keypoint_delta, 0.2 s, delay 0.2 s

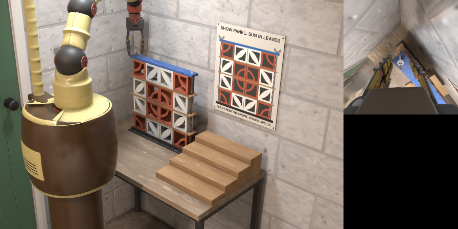R -190 779 2543, 0 100 0, 99 0 16, 54. Base. Camera 1255, 0 41 91, 100 -1 0

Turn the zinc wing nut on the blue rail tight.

R495492500496500499505500501 B500500500
